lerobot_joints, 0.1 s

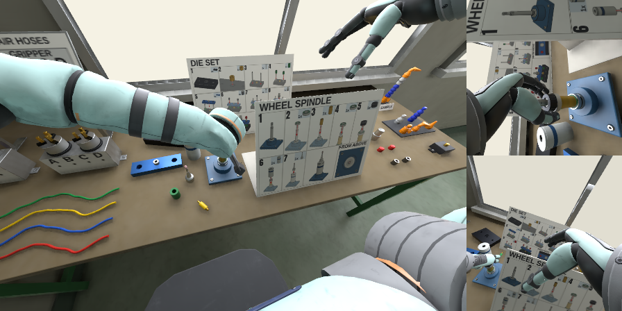R joints 127 119 -77 125 -96 89 -142, 378 -313 385, 12 46 -88, 97 -26 0, 81, tips 13 -10 103, 18 89 104, 3 90 105. L joints 118 21 -96 103 79 -76 84, 455 -118 125, 32 27 -91, -64 76 0, 41, tips 13 -13 105, 20 -66 105, 6 -66 105. Torso joints 225. Base. Head -19 44. Camera 146 -29 491, 57 -23 -79, -32 -95 5
{"right_j1.pos": 127.4, "right_j2.pos": 118.7, "right_j3.pos": -77.2, "right_j4.pos": 125.0, "right_j5.pos": -95.6, "right_j6.pos": 88.6, "right_j7.pos": -142.3, "right_grip.pos": 100, "right_thumb_x.pos": 12.7, "right_thumb_y.pos": -10.4, "right_thumb_z.pos": 103.3, "right_index_x.pos": 17.8, "right_index_y.pos": 89.0, "right_index_z.pos": 104.3, "right_middle_x.pos": 3.4, "right_middle_y.pos": 89.6, "right_middle_z.pos": 105.3, "left_j1.pos": 118.5, "left_j2.pos": 21.1, "left_j3.pos": -95.6, "left_j4.pos": 102.5, "left_j5.pos": 79.3, "left_j6.pos": -76.2, "left_j7.pos": 84.4, "left_grip.pos": 50, "left_thumb_x.pos": 13.0, "left_thumb_y.pos": -12.6, "left_thumb_z.pos": 104.5, "left_index_x.pos": 20.2, "left_index_y.pos": -65.6, "left_index_z.pos": 105.5, "left_middle_x.pos": 5.6, "left_middle_y.pos": -66.1, "left_middle_z.pos": 105.1, "t1.pos": 224.6, "forward.pos": 0.0, "left.pos": 0.0, "turn_left.pos": 0.0, "pan.pos": -18.9, "tilt.pos": 43.7}

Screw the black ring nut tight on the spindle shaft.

{"right_j1.pos": 127.4, "right_j2.pos": 118.7, "right_j3.pos": -77.2, "right_j4.pos": 125.0, "right_j5.pos": -95.5, "right_j6.pos": 88.6, "right_j7.pos": -142.4, "right_grip.pos": 100, "right_thumb_x.pos": 12.6, "right_thumb_y.pos": -10.3, "right_thumb_z.pos": 103.3, "right_index_x.pos": 17.8, "right_index_y.pos": 89.0, "right_index_z.pos": 104.3, "right_middle_x.pos": 3.4, "right_middle_y.pos": 89.6, "right_middle_z.pos": 105.3, "left_j1.pos": 118.6, "left_j2.pos": 20.8, "left_j3.pos": -95.9, "left_j4.pos": 102.5, "left_j5.pos": 79.0, "left_j6.pos": -76.6, "left_j7.pos": 84.7, "left_grip.pos": 48, "left_thumb_x.pos": 13.0, "left_thumb_y.pos": -14.7, "left_thumb_z.pos": 104.5, "left_index_x.pos": 20.2, "left_index_y.pos": -63.6, "left_index_z.pos": 105.5, "left_middle_x.pos": 5.6, "left_middle_y.pos": -65.1, "left_middle_z.pos": 105.1, "t1.pos": 224.6, "forward.pos": 0.0, "left.pos": 0.0, "turn_left.pos": 0.0, "pan.pos": -18.9, "tilt.pos": 43.7}
